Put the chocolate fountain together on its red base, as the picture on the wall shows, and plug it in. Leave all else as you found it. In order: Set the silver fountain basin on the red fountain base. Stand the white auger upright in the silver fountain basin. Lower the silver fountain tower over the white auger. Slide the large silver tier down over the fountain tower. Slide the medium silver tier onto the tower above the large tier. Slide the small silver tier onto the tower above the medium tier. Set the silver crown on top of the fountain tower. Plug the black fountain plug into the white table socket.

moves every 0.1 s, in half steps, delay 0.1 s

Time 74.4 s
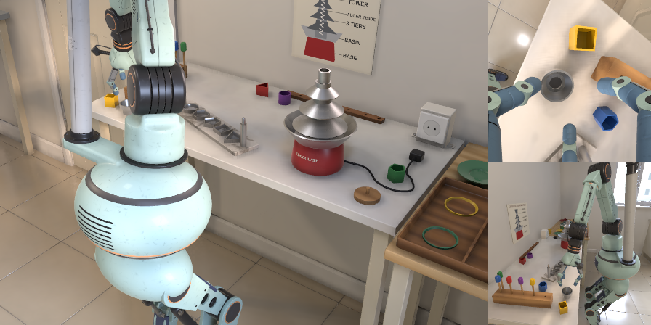C532 R408684669490596528560483579072t500456647i538522646m462522647e443558603

hold
R501510502491500498500
R501522502482500494500
R499534502477500492500
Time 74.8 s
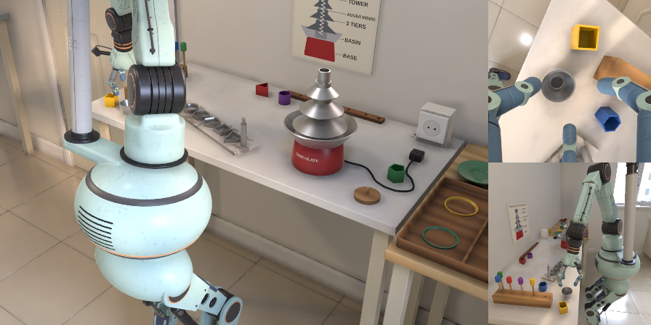C532 R409685668491597524559486579072t500456647i538522646m462522647e443558604

R499538502475500490500
R500542500472500489500
R500544500475500490500
R500542500486500493500
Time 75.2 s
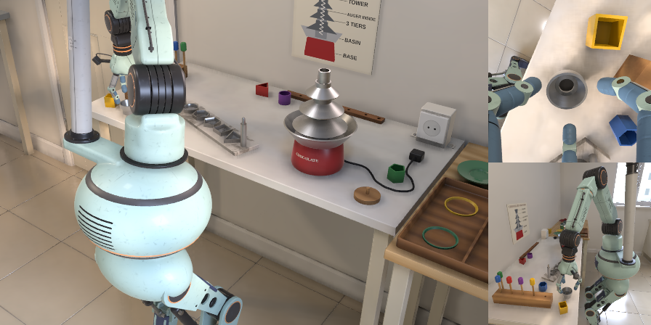C532 R409694668499600504559497581072t500456647i538522646m462522647e439566614

R500536500496500499500
R499520498
R500506500500500500500
hold
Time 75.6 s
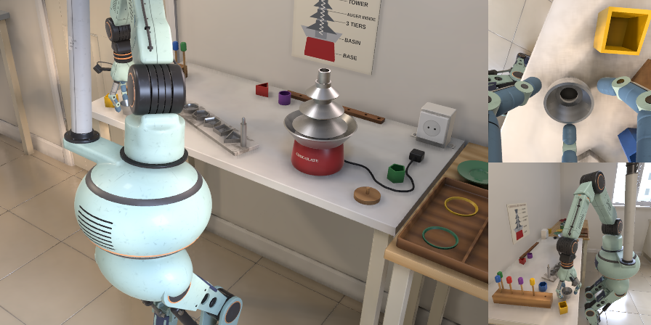C532 R409700668500600500559500581072t500456647i538522646m462522647e437571619

Rt500506500i495497501m506497500
Rt500502499i499499500m502499499
Rt500506499i493496499m507496499
Rt500505500i495497500m505497500
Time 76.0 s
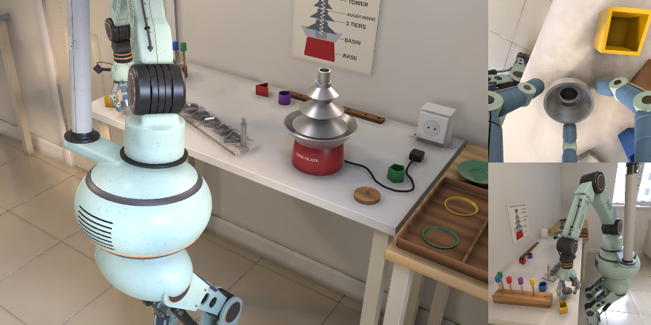C532 R409700668500600500559500581066t500459647i535520647m465520647e437571619

hold
Rt500504500i496498500m504498500
Rt500501500i499500500m501499500
Rt500506498i494496498m507496498
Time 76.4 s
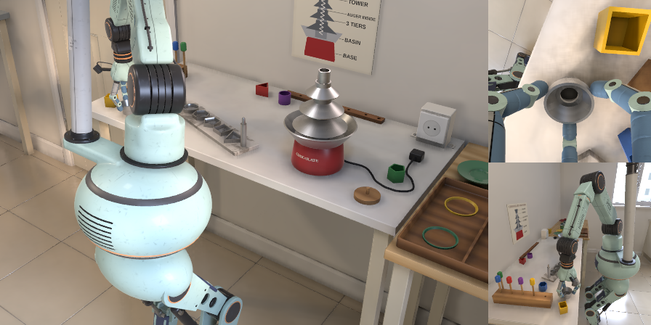C532 R409700668500600500559500581054t500464647i530517646m470517647e437571619

Rt500510497i489493496m511493496
Rt500512497i486492495m514492495
R500498500
R500484500
R500470500
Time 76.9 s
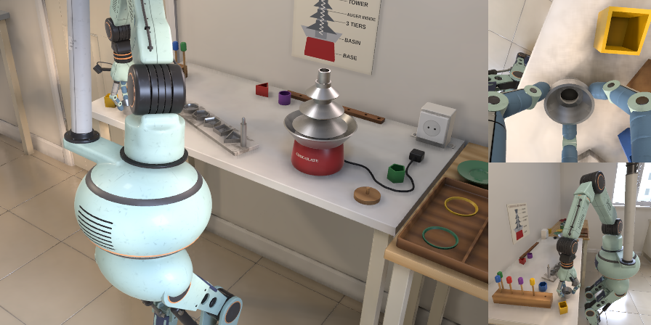C532 R409700668500600500559500581049t500467646i528517646m472516646e437571619

R500466500
R500468500
R500480500
hold
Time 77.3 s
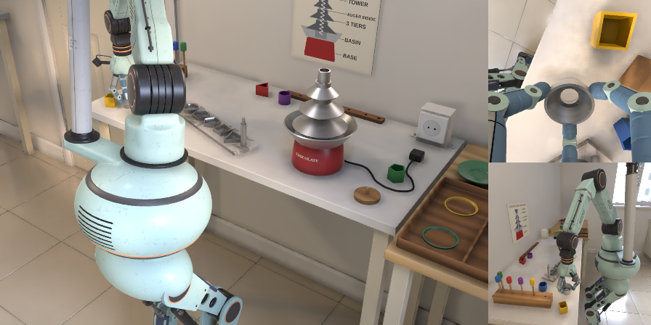C532 R409693668500600500559500581049t500467646i528517646m472516646e438568616

hold
hold
R512480499500498500500
R528458497500494500500
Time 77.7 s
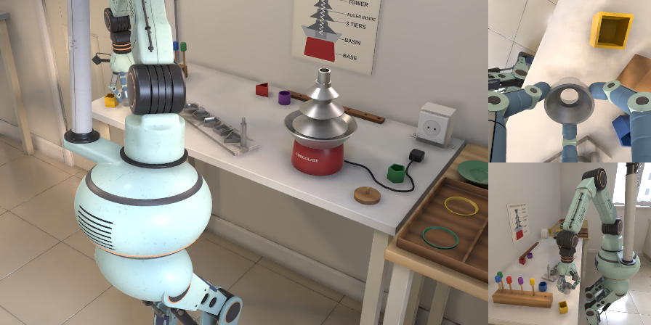C532 R409692668500600500558500581049t500467646i528517646m472516646e438568615

R552442493500492500500
R574436489500490500500
R587438485500488500500
R592444482500488500500
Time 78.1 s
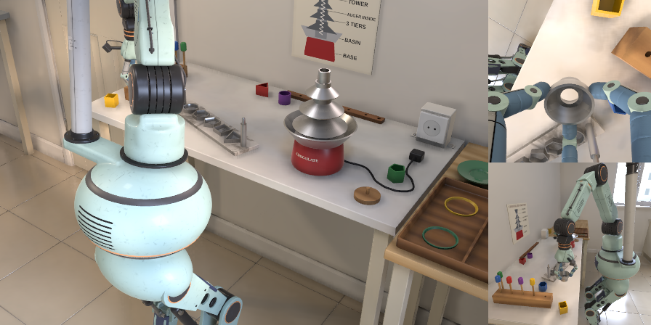C532 R421679666500600500553500585049t500467646i528517646m472516646e445560608

R596448479498488499500
R597452477498488499500
R597456475499488498500
R598458470499488498500
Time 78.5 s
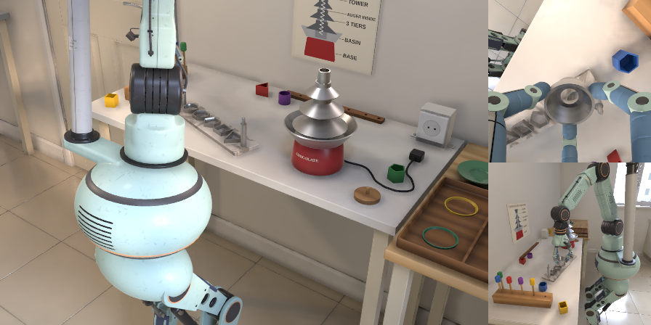C532 R442668661499600500545500589049t500467646i528517646m472516646e455553596

R597460468499488498500
R597462468499488498500
R599462466499488498500
R598464462498488499500
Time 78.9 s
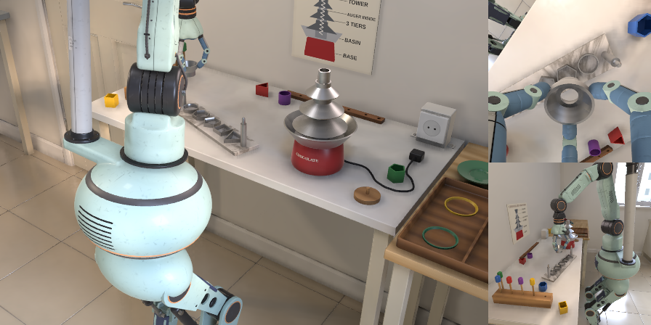C532 R463660654499600500536500593049t500467646i528517646m472516646e462548584

R597464460498488499500
R599464460499488498500
R597466458499490498500
R596466456499490498500
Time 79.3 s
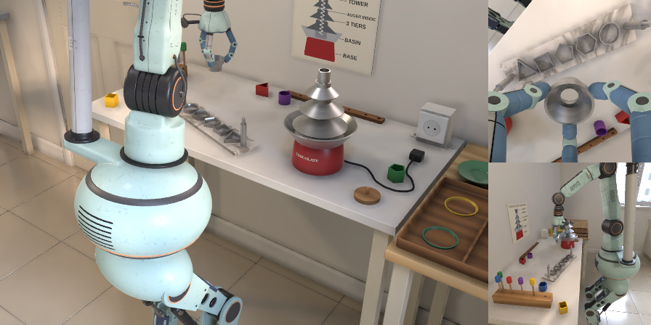C532 R484652646499600500528500596049t500467646i528517646m472516646e464546575

R596466454498488499500
R596466450498488499500
R594468449499488498500
R592468449499488498500
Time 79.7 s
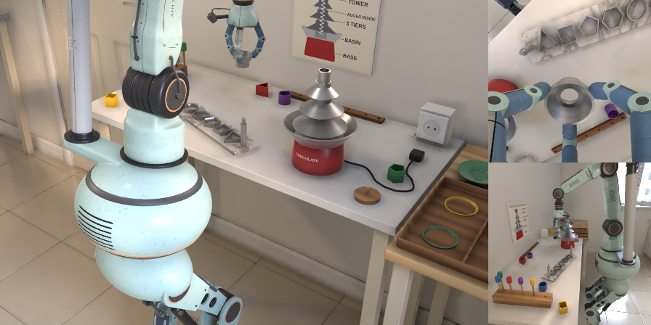C532 R504645635499600500519500598049t500467646i528517646m472516646e464545570

R592468447498488499500
R593466445498488499500
R591468443498488499500
R588468442499488498500
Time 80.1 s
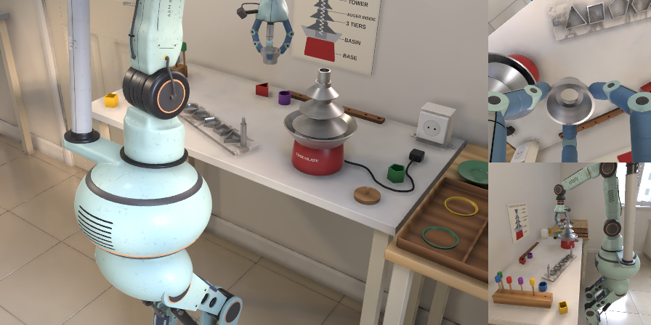C532 R524638623499600500510500599049t500467646i528517646m472516646e465545569

R587468438499488498500
R587466438498490499500
R585468436498490499500
R579470440498488499500
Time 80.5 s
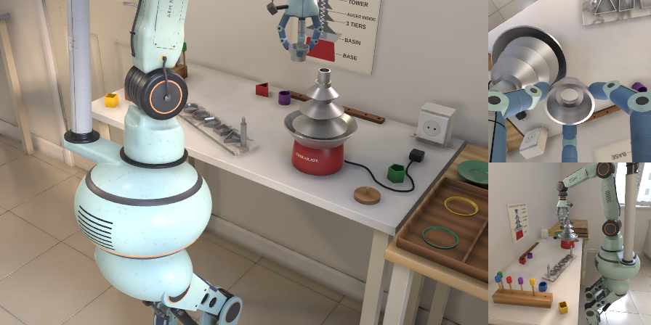C532 R542630610499600500502500600049t500467646i528517646m472516646e469546570

R562476451498490499500
R544482464499494498500
R524490481
R509496494
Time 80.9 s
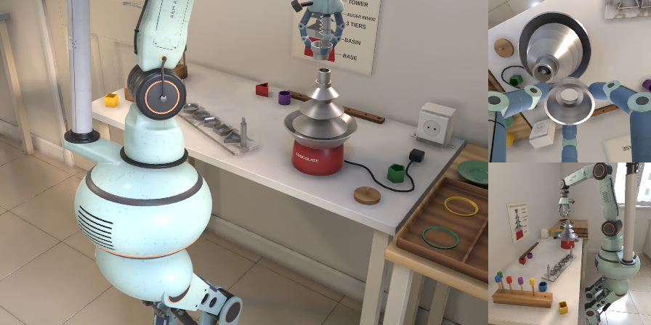C532 R554625600499600500495500600049t500467646i528517646m472516646e475547570

hold
hold
R500500477498500499500
R500504454i488491496m513494496
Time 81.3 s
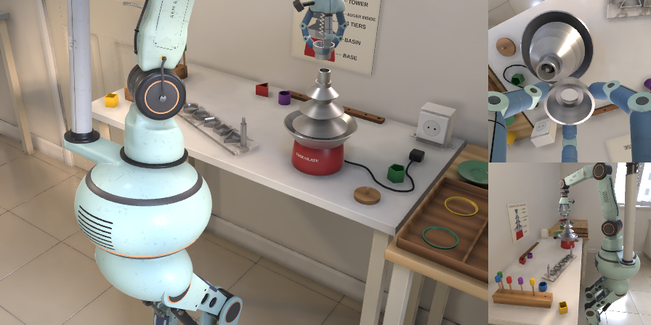C532 R555625600500600499495501600049t500467646i528517646m472516646e475547570

R502510452
R501514465
R501518481
R500518494
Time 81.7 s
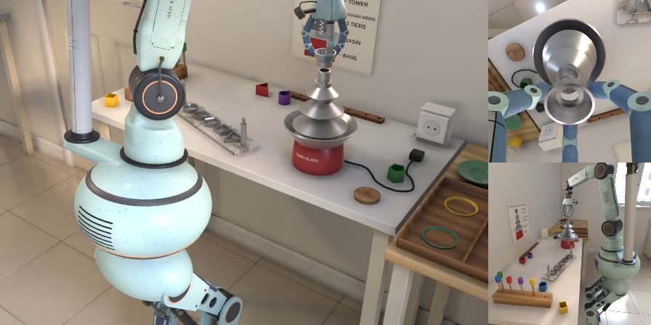C532 R555628591500600499495501600049t500467646i529516646m473517646e474546568

R500518500
R500518500
R500518500t500510497i487493496m511493496
R500518500
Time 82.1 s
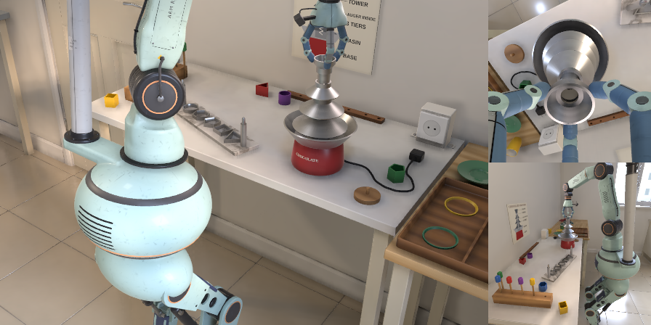C532 R555632591500600499495501600049t500467646i529516646m473517646e474547569

R500510500
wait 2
Rt500508498i490494498m509495498
R500500500t500503499i497498499m503498499
Rt500499500i501500500m499500500
Rt500497500i503502500m497501500
Rt500495500i504502500m496502500
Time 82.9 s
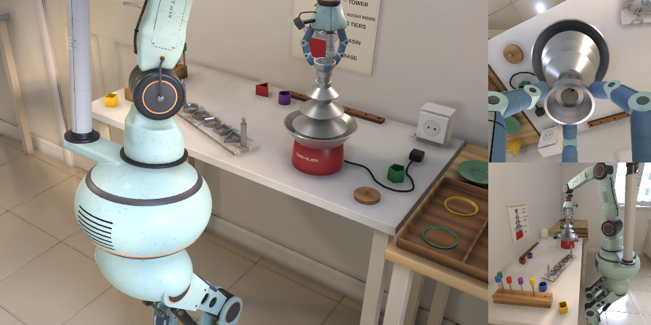C532 R555633591500600499495501600052t500466646i530517646m471517646e475547569

Rt500490500i509505500m491506500
Rt500492500i507504500m492505500
hold
R500496500
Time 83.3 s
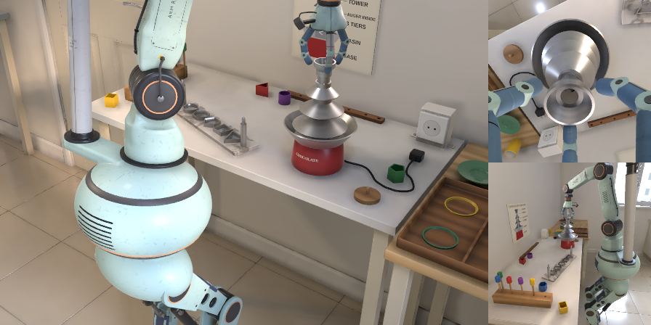C532 R555633591500600499495501600070t500457646i537521646m463522646e475547569

R500480500
R500462500
R500456500
R500460500
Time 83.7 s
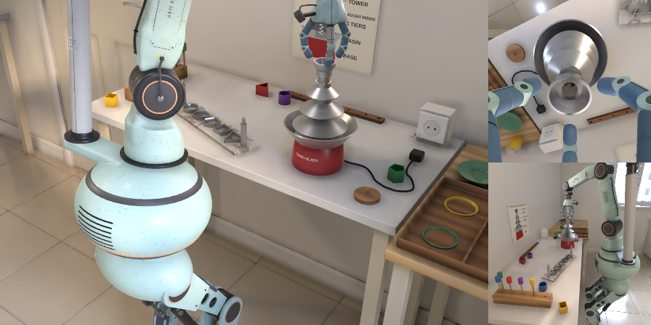C532 R555628591500600499495501600072t500456646i538522646m462522646e474546568

R500476500i500500501
hold
R500500500
Rm500500501
hold
B500498500
